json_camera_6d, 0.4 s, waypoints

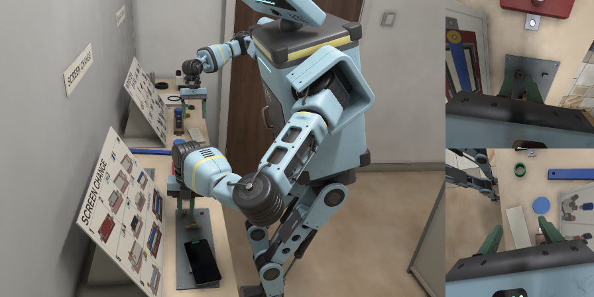R -125 -142 1578, 3 99 15, -97 6 -25, 76. L -117 198 1139, -6 88 48, 100 4 5, 24. Base. Camera 1518, 6 -88 -48
{"right": {"position": [-0.125, -0.142, 1.578], "rotation": [0.257, 0.141, -0.956, -0.966, 0.064, -0.250], "gripper": 0.076}, "left": {"position": [-0.117, 0.198, 1.139], "rotation": [-0.029, -0.479, 0.878, 0.998, 0.040, 0.054], "gripper": 0.024}, "base": [0.000, 0.000, 0.000]}

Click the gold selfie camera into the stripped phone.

{"right": {"position": [-0.125, -0.142, 1.578], "rotation": [0.258, 0.135, -0.957, -0.966, 0.067, -0.252], "gripper": 0.076}, "left": {"position": [-0.117, 0.198, 1.140], "rotation": [-0.035, -0.479, 0.877, 0.997, 0.037, 0.060], "gripper": 0.008}, "base": [0.000, 0.000, -0.001]}
